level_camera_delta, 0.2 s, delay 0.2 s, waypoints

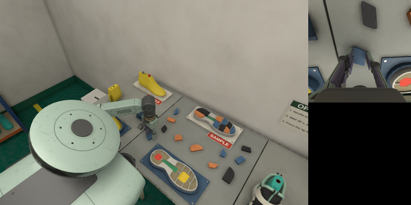R -48 891 669, 0 100 -1, 71 0 -71, 34. Base. Camera 916, -2 69 73, 100 3 0

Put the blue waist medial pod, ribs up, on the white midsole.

R500480500500500500490 B500500500
